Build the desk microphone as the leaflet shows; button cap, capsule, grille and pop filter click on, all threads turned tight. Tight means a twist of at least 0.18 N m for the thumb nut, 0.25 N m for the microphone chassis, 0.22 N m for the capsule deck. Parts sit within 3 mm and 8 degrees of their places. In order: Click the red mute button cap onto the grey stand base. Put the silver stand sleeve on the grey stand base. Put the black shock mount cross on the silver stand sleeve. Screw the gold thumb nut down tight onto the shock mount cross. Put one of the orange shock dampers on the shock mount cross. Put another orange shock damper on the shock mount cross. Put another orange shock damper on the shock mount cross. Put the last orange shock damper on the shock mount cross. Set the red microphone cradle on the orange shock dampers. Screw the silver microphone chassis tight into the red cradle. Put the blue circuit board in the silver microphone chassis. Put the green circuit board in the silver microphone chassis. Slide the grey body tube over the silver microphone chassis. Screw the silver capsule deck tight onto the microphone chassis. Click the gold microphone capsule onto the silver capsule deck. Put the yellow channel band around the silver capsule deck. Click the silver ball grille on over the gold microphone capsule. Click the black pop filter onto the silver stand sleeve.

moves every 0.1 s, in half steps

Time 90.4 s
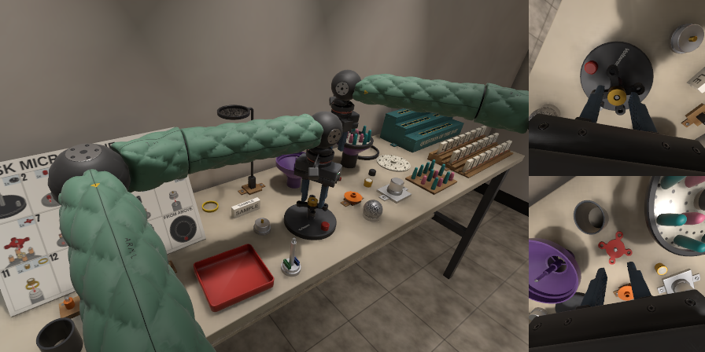C532 R563618482500600500593500537033e668558409 L538628423500600500410500543040e432569355

L500496498502388500500e506494504
L498496498500386500500
L500496498500386500500e508488504
L500498498500386500500
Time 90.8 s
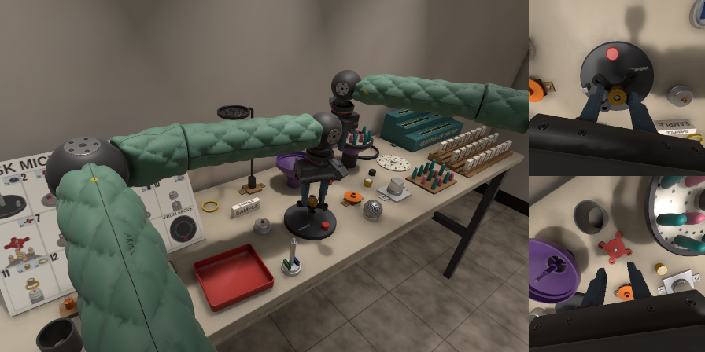C532 R563618482500600500593500537033e668558410 L538628424500600500408500461040e432566355

L500496498500388500500e508490504
L498498496500388500500
L498496496500388500500e508490504
L498496498500386500500
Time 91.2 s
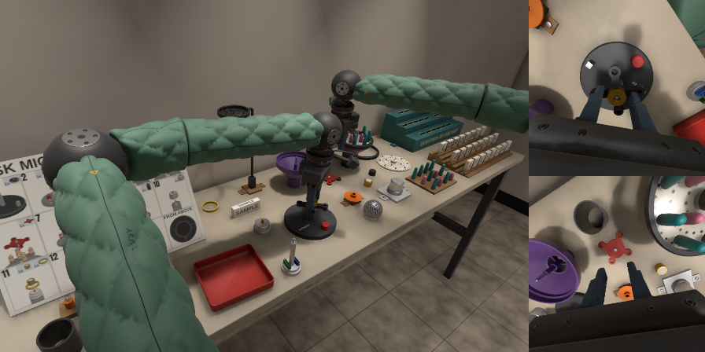C532 R563618482500600500593500537033e668558409 L538628423500600500466500406040e432562354

L500496498500388500500e508490504
L500498498500386500500
L500496498500388500500e510486503
L498498498500386500500
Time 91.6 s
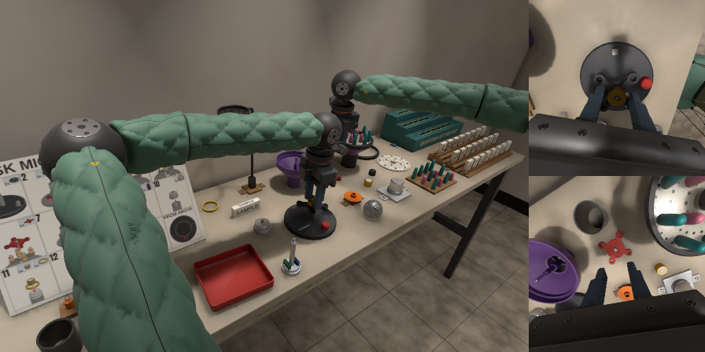C532 R563618482500600500593500537033e668558409 L538628424500600500547500412040e433557354

L498496498500388500500e512484503
L500496496500388500500
L500496496500386500500e514484505
L500496498500386500500
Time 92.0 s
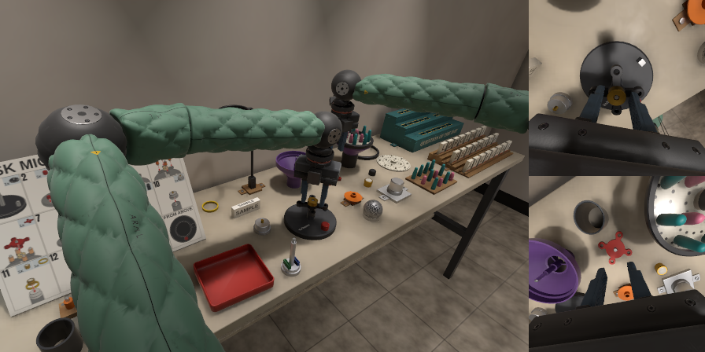C532 R563618482500600500593500537033e668558409 L538628423500600500597500475040e435552353

L500498498500386500500e516482505
L500498498500388500500
L498496498500386500500e516478503
L498496498500386500500
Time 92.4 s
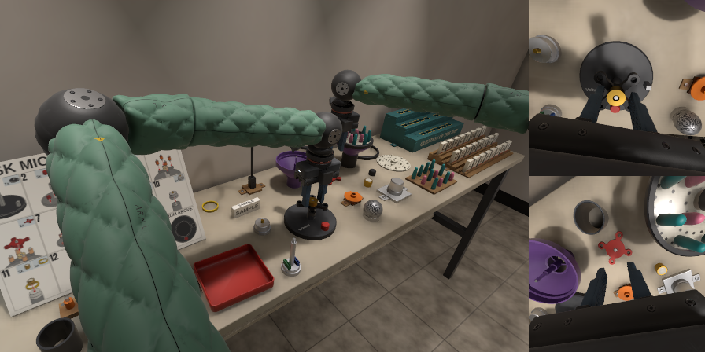C532 R563618482500600500593500537033e668558409 L538628424500600500584500554040e437546352

L498496496500388500500e518478503
L500498496500390500500
L498496498500410500500
L500496498500434500460e514490505
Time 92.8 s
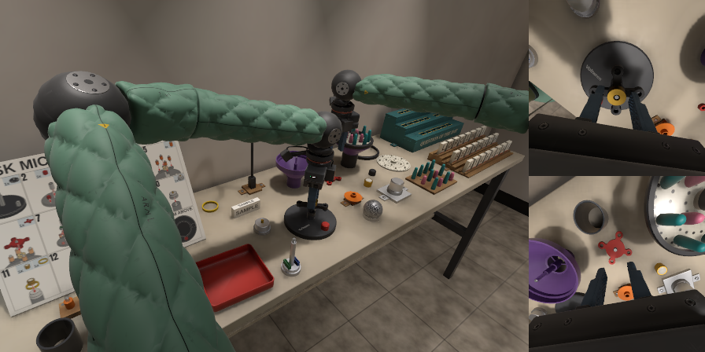C532 R563618482500600500593500537033e668558409 L538628424500600499527500596040e439539351

L498496498502464500500
hold
hold
L500496498500504500500
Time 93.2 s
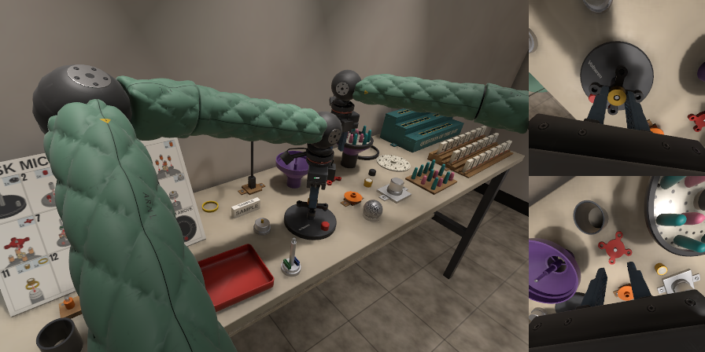C532 R563618482500600500593500537033e668558409 L538628424500600500517500599027e440537351

L500496498500524500500
L500496498500550500500
L500496498500580500500e495536512
L500496498500600500500
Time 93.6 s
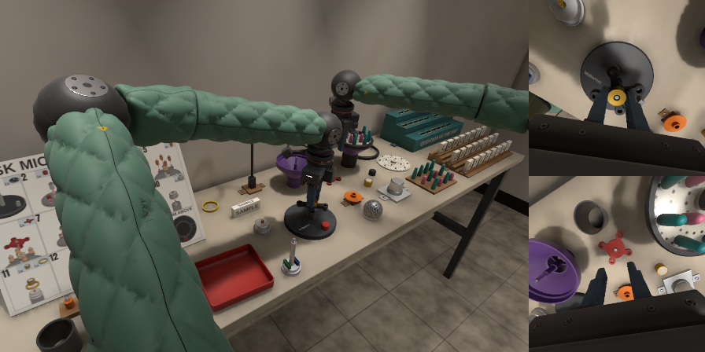C532 R563618482500600500593500537033e668558410 L538628424500600500558500582027e439541351

L500496498500610500500e493546514
L500496498500614500500e493544512
L500496498500616500500
L500496498500614500500e495542512
